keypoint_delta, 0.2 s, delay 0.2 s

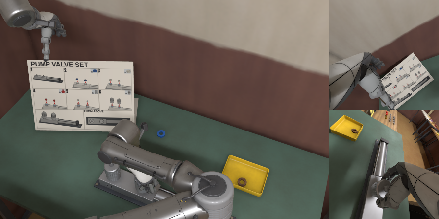R -87 1112 628, -21 96 20, 66 29 -69, 54, tips 13 16 134, 26 86 136, 7 86 136, -11 43 71. L -357 747 905, 0 100 0, -14 0 -99, 104, tips 9 10 133, 25 -112 135, 6 -113 135, -11 -113 131. Camera 1227, -1 76 65, 100 1 0

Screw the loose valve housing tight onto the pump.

R500500500514506486486494514t505546485i498477495m499477492r500500497 L500500500500500500500500500
